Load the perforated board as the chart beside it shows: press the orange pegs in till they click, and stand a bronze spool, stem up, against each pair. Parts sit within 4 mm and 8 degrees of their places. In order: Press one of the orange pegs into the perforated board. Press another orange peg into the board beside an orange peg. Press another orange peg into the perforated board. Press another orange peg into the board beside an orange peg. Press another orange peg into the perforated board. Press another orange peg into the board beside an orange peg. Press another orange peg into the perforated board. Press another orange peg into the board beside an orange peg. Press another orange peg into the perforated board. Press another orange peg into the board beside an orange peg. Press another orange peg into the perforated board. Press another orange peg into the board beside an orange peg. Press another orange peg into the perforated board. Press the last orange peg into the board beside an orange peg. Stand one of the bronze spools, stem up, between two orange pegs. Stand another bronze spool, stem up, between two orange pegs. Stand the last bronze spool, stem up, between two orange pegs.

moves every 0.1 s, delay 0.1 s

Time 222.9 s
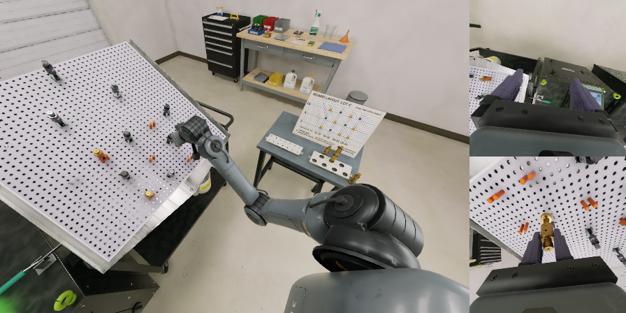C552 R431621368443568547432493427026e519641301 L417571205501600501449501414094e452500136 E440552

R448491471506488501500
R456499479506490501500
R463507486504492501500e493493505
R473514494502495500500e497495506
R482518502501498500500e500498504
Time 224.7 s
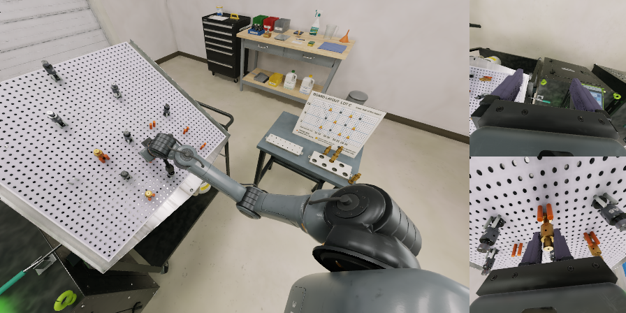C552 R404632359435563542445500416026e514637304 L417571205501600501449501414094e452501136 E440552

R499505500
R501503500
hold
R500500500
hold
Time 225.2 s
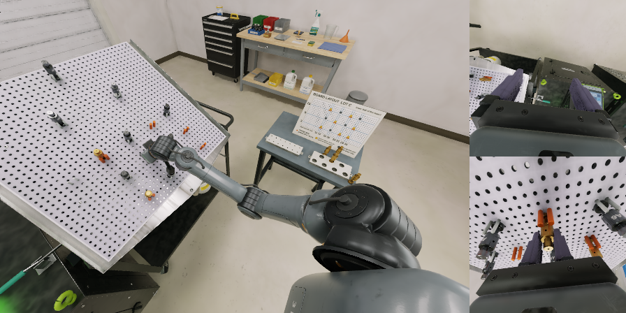C552 R404633359435563542445500416026e515637304 L417571205501600501449501414094e452501136 E440552

hold
R500501500500500500519
hold
hold
hold
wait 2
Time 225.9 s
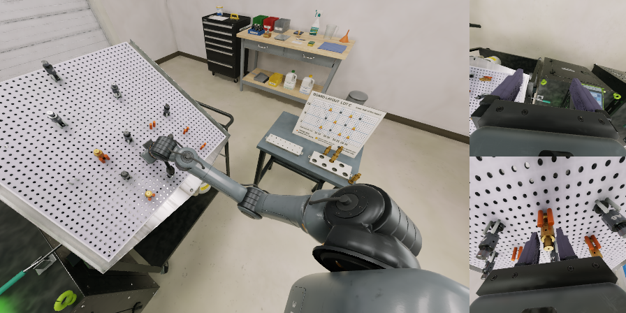C552 R404634359435563542445500416045e515637304 L417571205501600501449501414094e452501136 E440552

hold
hold
R503493498
R507486496
R511481494
R516479495499501500500
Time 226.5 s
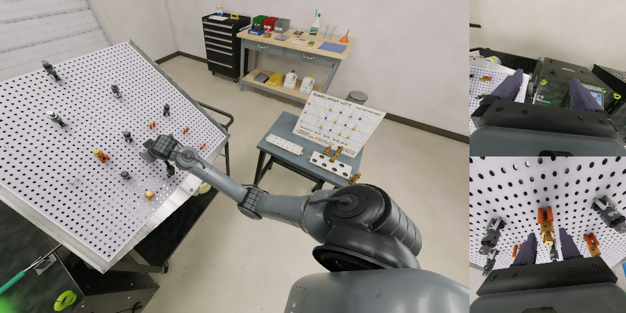C552 R407628358435563542446500416045e515638303 L417571205501600501449501414094e453501136 E440552

R525482502498503500500
R534488510497506500500
R545495518495510501500
R554501524494512501500
R558506527493514500500
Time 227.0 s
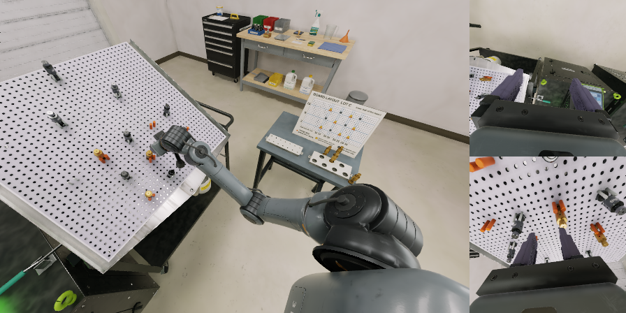C552 R425623363439565546436494423045e520643299 L417571205501600501449501414094e453501136 E440552

R559510527493515500500
R560513527494515500500
R561514526494514500500
R561515524494514499500
R561516522495515499500
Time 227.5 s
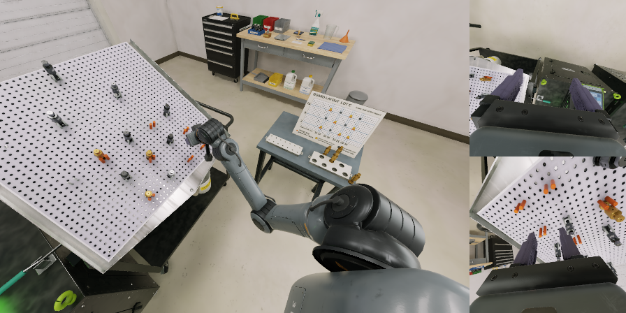C552 R461630378453571552417485446045e530648294 L417571205501600501449501414094e452501136 E440552

R562516520495516498500
R563516518495515498500
R563516517495515498500
R563516515495515498500
R564515513496515498500
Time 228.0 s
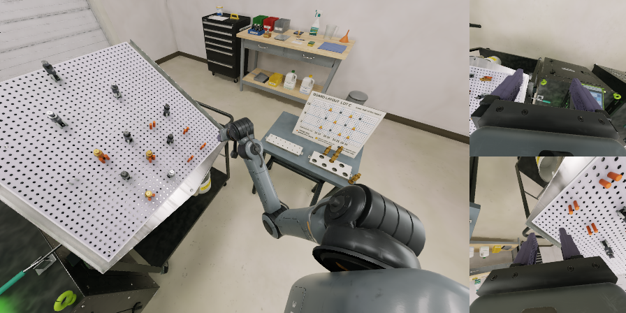C552 R496639387471578556405483474045e541652292 L417571204501600501449501414094e452501136 E440552

R564515511496515498500
R564514509496515497500
R565514507496515497500
R566513506496515497500
R566512504496515497500
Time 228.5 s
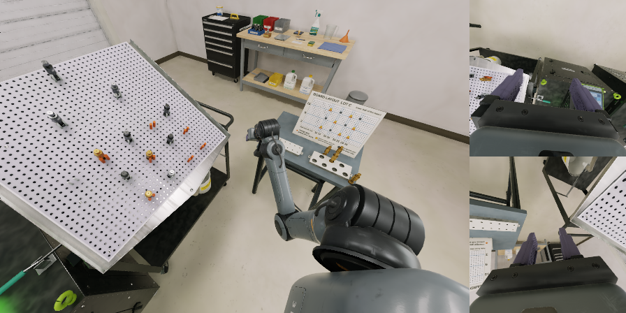C552 R528646392488582556401486500045e552653289 L417571205501600501449501414094e452501136 E440552

R566511502496515497500
R566510499497515497500
R566509497497515497500
R566509496496515498500
R566508495497515498500
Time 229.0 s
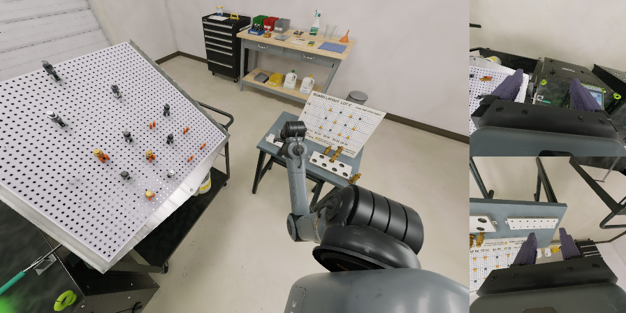C552 R565652391507586550404492528045e563653288 L417571204501600501449501414094e452501136 E440552

R565507493497515498500
R565507489496515498500
R564506488497514498500
R564506486497514498500
R564506484497515499500
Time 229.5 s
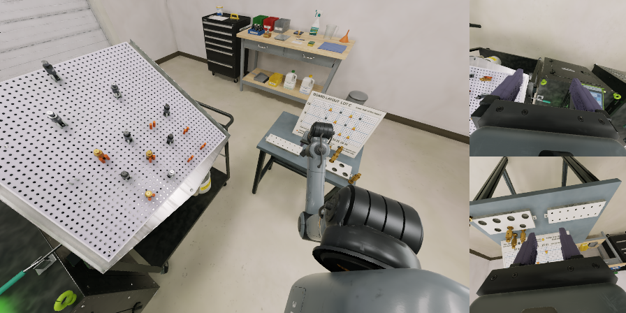C552 R601655386522588541416496554045e573652287 L417571205501600501449501414094e452501136 E440552

R564505482497515499500
R562505480497515500500
R561507477497515501500
R560509476497514501500
R558510474497514502500
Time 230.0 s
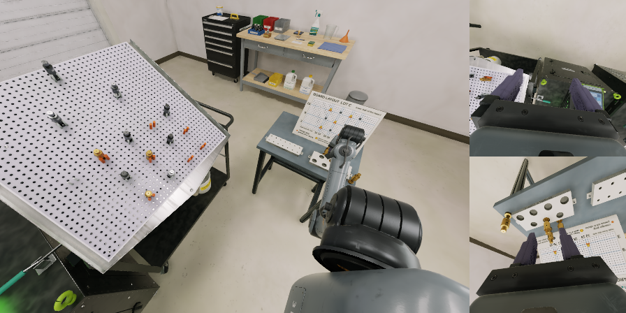C552 R639660373532591526436500577045e582649288 L417571205501600501449501414094e452501136 E440552

R555512473498514502500
R549515474498513502500
R540518476498511503500
R528520482499508503500
R518521488499505502500
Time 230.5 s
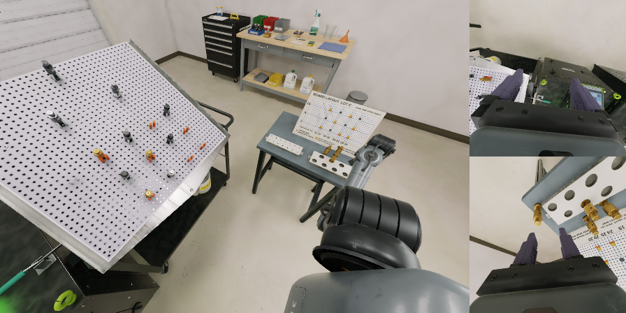C552 R662667361531594517454500589045e588647289 L417571205501600501449501414094e452501136 E440552

R508517494
R503512499
R500507500
hold
R500500500500501500500
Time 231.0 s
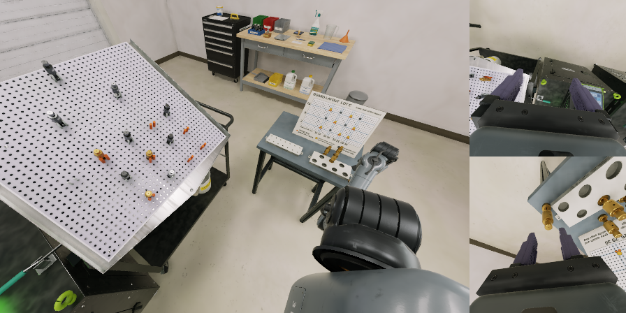C552 R666674358530594515456500590045e587647289 L417571205501600501449501414094e453501136 E440552

hold
hold
hold
hold
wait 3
R502503503
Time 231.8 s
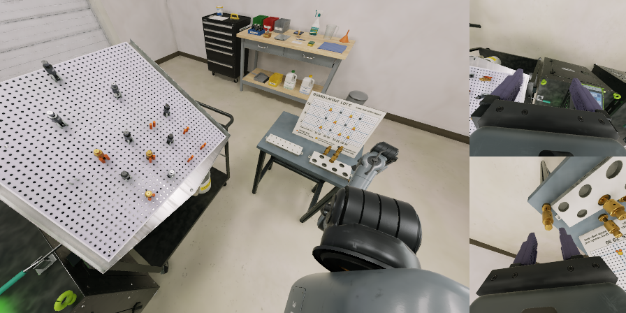C552 R666674358531594515457500590045e588647289 L417571205501600501449501414094e453501136 E440552

R504506505
R503511504
R501515501
R499520499
R499522500
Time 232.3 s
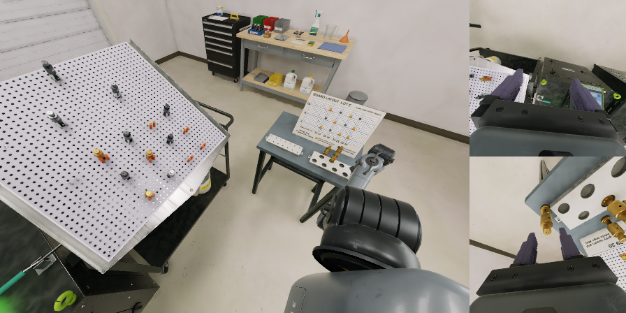C552 R667681360531594515457500590045e587647290 L417571204501600501449501414094e452501136 E440552

R499519500
R500513500500500499460
R500509500500500499460
R500505500500500500460
R500501500500500500460
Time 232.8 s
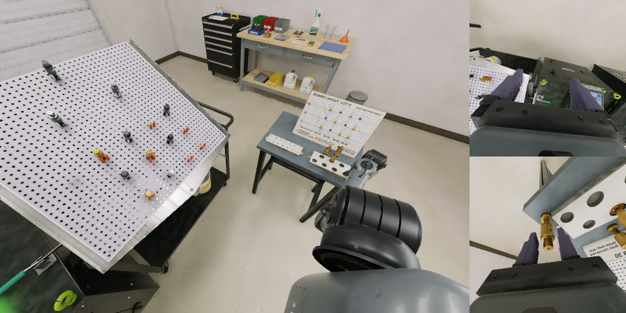C552 R667688360531594514457500590027e585648289 L417571205501600501449501414094e453501136 E440552

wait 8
R501499500
hold
hold
hold
R501492500
R500484501
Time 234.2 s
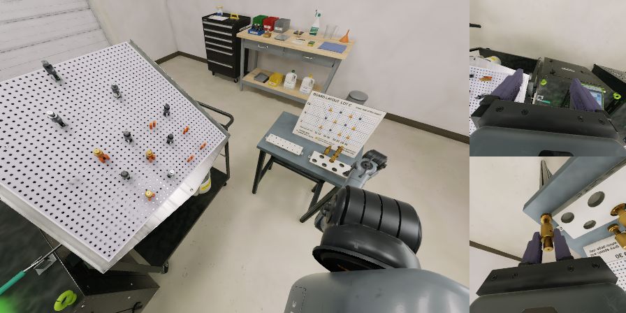C552 R667687360531594514457500590026e586647289 L417571205501600501449501414094e453501136 E440552

R499478502500499500500
R495476504501498500500
R486475511501496500500
R475476519501493500500
R463478528502490499500
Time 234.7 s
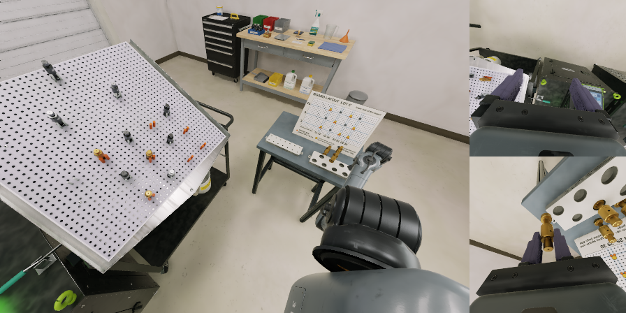C552 R661674365530594518451499587026e586647291 L417571205501600501449501414094e452501136 E440552

R453480533503487500500
R446483534503486500500
R443484534503485500500
R441486533504485501500
R440487532504485502500
